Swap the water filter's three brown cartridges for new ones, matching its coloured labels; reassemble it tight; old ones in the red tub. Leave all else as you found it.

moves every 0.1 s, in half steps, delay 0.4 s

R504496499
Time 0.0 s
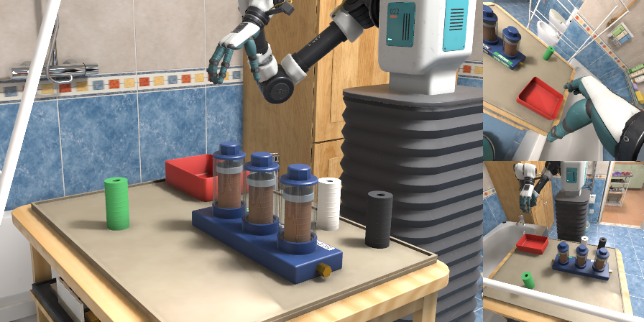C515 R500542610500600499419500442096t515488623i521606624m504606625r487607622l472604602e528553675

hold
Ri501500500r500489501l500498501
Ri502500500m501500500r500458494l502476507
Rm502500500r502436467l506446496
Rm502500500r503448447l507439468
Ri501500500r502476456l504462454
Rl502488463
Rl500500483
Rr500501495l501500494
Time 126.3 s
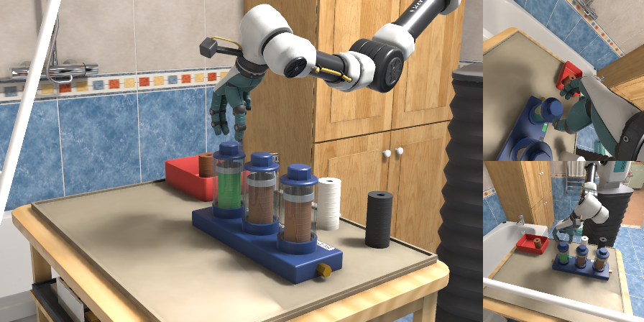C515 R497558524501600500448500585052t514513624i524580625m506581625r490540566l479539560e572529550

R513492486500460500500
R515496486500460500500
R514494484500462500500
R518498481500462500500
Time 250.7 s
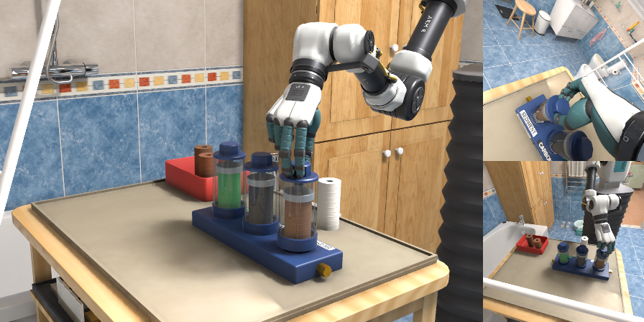C515 R527565482499600500466500406030t515524625i524569625m506570625r490542557l478542552e587545558

R502494500500408498500t499513497i499495499m500494499
R502496500500422498500t499512497
R504496501500450498500t499506499i500497499m500498499
R504494501501482498500t499499500i500501500m500501500
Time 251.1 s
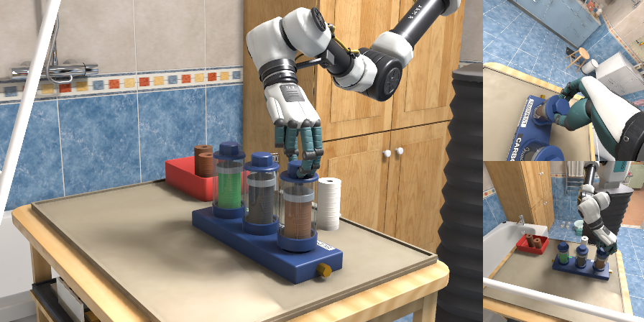C515 R527565482499600501543501410031t515523625i524569625m506570625r490543556l478542551e573534556

R504496501502518500500t499497500i500503500m500503500
R504496501502548500500t499495500i500505500m500505500
R504496501500572500500t499492500i500508500m500508500r500498502l500499502
R504496501500588500500t499494500r500499504l500499503
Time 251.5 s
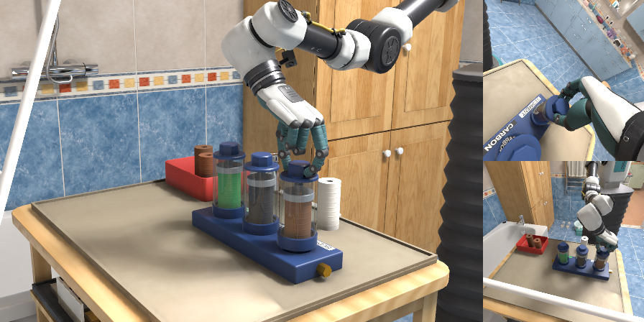C515 R527565482500600500578500437032t516522625i524570625m506570625r490543556l478542551e568518543

R504496501500598500500t500497500r500499503
R504496501498608500500m500501500r500499506l501499505
R504496499498614500500i499500500r500499505
R504496499498620500500r500499505l501499504
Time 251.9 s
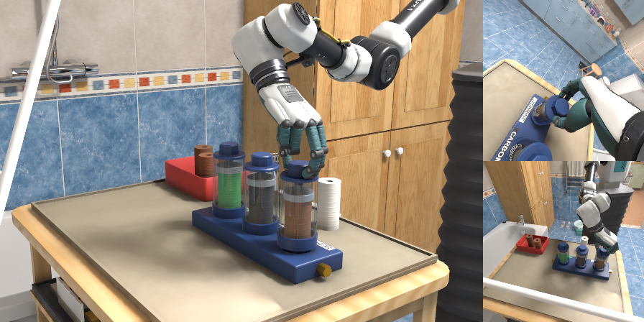C515 R527565482500600501543501410047t515515625i524578625m506578625r490541558l478541553e572531554

R502496500500620500500
R504496499500618500500
R504496499502620500500r500500501l500500501
R504498499502620500500
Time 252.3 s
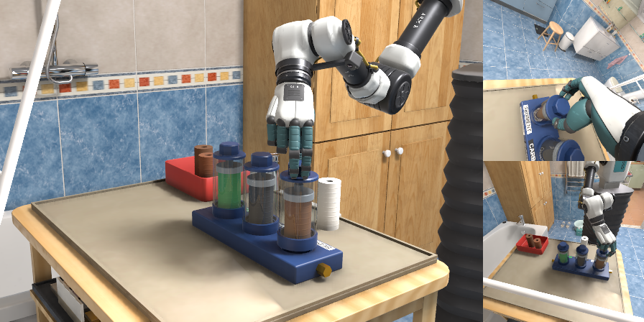C515 R527564482500600500478500402049t515515625i524579625m506579626r490541564l479540558e580542560

R502498500502620501500
R502496500502618501500
R504496499502618501500t500505500i500491500m500495500
R504496499502614500500i500490500
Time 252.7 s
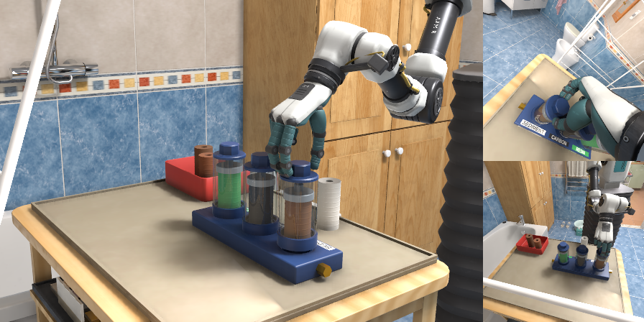C515 R527564482501600499413500450049t515515625i523579625m506579626r490540566l479539559e596546552

R504494499502606500500t500505500i500495500m500495500
R502494501502588500500t500505500i500497500m500495500
R504494501502564500500t500505500i500501500m500495500
Rt500501500i500499500m500499500
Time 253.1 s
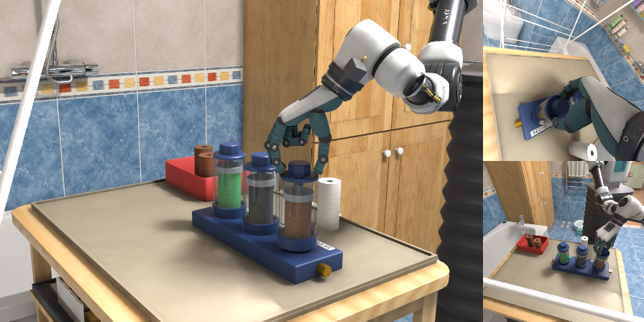C515 R527565482500600499404500530043t515517625i523574625m506577625r490540566l479539560e600538538

R505496503500502500500t501514496i499492498m500493497r500500499l500500499
R505496503500470500500t502527491i498485496m500487495r500500497l501500497
R504496501500442500500t503533488i498482495m499484494
R504494501500416500500t502535486i498481494m499484493r500500497
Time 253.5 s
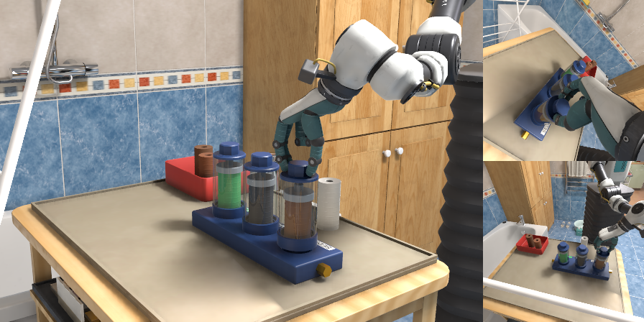C515 R527564482500600500434500575034t515522625i524572626m506572626r490540566l479539560e594523526

R502494501500396500500t501531488i498482495m499485494r500500497l501500498
R502494501500384500500t500527490i498484495m500487495l500500498
R502494501498380500500t500527491i498485496r500500497l500500498
R502494501498380500500t499525492i498486496m500488496r500500497l500500498
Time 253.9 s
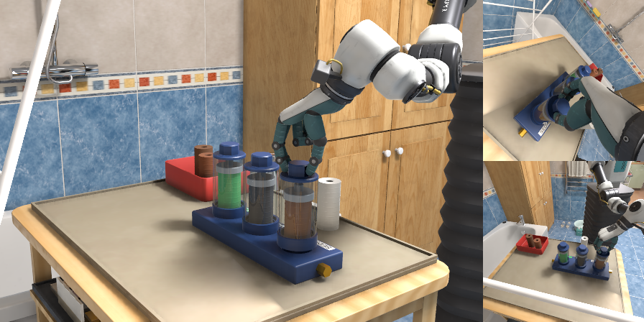C515 R527565482501600500413501549029t517525624i524570625m506570625r490540563l479539557e598532532

R502494501499382502500t498521494i499488497m500490497l500501498
R502494501499378502500t498517495i499490498m500492498r500501497l500501498
R502494501498380500500t498514496i499492498m501494498l500501498
R502494500500380500500t498513496i499493498
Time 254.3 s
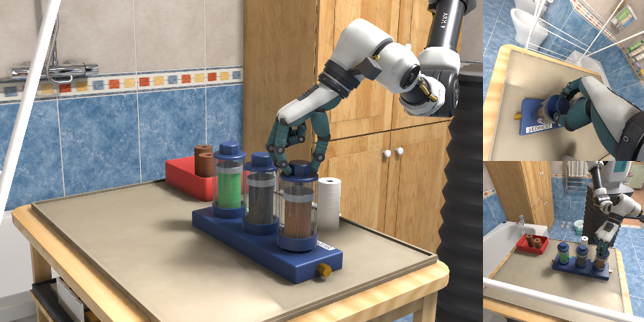C515 R527565482501600500404501472030t517525624i524570625m506570625r490540560l479539554e599544545

R502494500500380500500r499501499l500501499
R502494500498380499500t499521494i498489497m500490497
R502494501498380499500t501532489i498484496m499486495r499502499
R502494500498390499500t502538484i497481494m499483493
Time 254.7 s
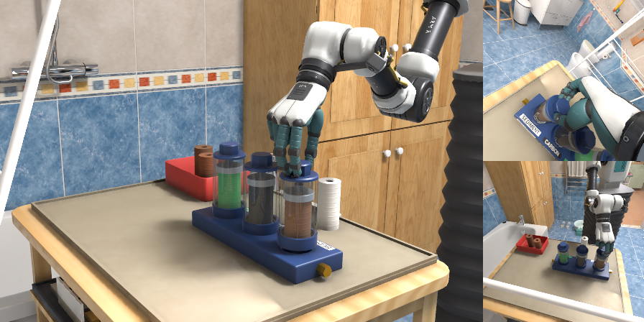C515 R527564482500600501447501415030t516525624i524570625m506570625r491541557l479540552e591546555

R502494500500400498500
R501494498500412498500t501536485m500482493
R501494498498424499500t501533488i498482495m500484495
R501494498498444500500t500528490i499485496m500486496
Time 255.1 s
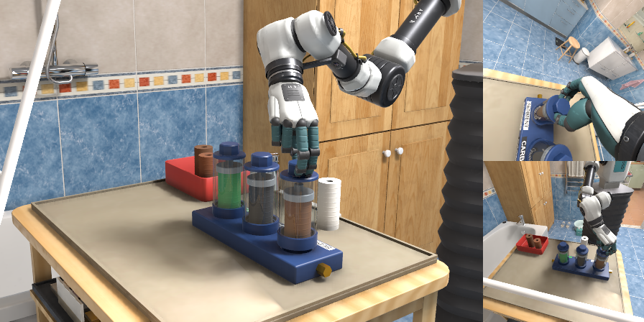C515 R527564482499600501534501406029t516525624i524568625m506570624r490543556l478541551e573534556

R504494499500470500500t499523493i499488497m500489497
R504494499t497516496i499491498m501492498l500501499
Rt496511498i499494499m501495499
Rt496508498i499495499m501496499
